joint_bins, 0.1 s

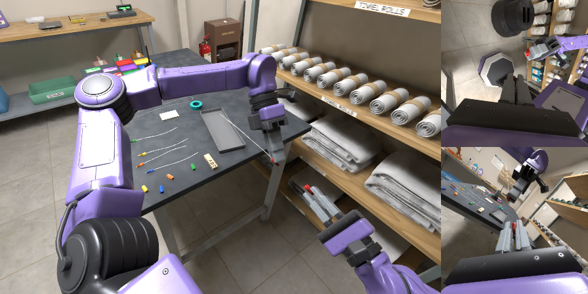R joints 96 26 60 109 108 -41 -49, 462 138 135, 25 96 13, 61 -26 75, 11. L joints 131 66 55 99 112 102 -31, 456 247 184, -19 -60 -78, -37 -69 62, 8. Torso joints 615. Camera 105 62 557, 49 55 -68, 75 -66 0

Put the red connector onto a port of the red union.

128 128 128 128 128 128 128 14 122 125 131 128 135 120 119 19 128
